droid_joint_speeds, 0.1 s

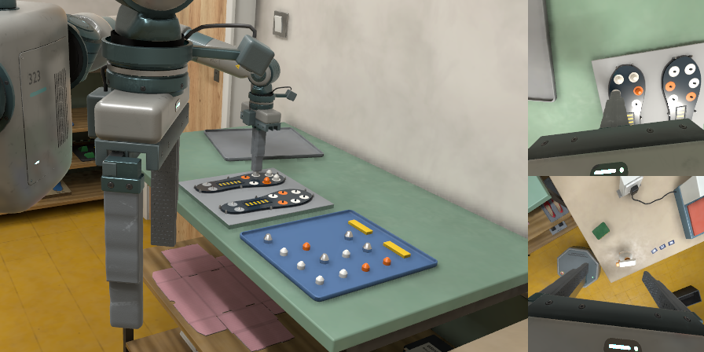R joints 4 125 3 122 -56 78 -152, 394 -455 321, 0 0 -100, 0 -100 0, 128. L joints 64 88 -76 105 -94 79 -128, 443 599 43, 0 0 -100, 57 -82 -1, 0. Torso joints 721. Base. Camera 504 -920 595, -2 93 -36, 100 5 7

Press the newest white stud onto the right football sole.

[0.01, 0.00, -0.01, 0.01, -0.01, 0.00, 0.01, 0.00, -0.01, 0.00, 0.00, 0.00, 0.00, -0.01, 0.00, 1.00, 0.003, 0.000, 0.000, 0.00]
